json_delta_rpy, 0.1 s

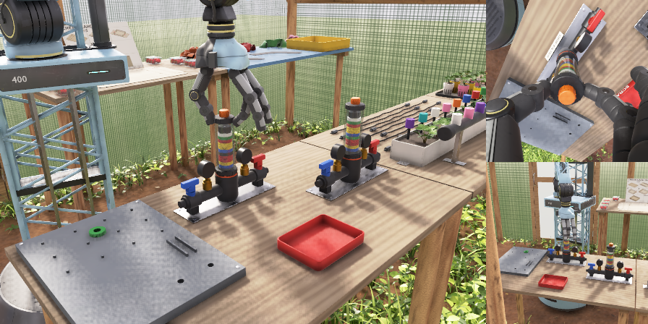R 589 354 196, 0 -1 -100, 68 73 0, 40, tips 0 -33 175, 30 96 176, 0 31 177, -30 96 176. Camera 1447 -19 459, -83 41 -37, 45 89 -2

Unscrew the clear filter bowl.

{"arm": {"position": {"x": -0.5, "y": -0.2, "z": 0.0}, "rotation": {"roll": 0.1, "pitch": 0.1, "yaw": 11.0}, "grip": 0.17}}
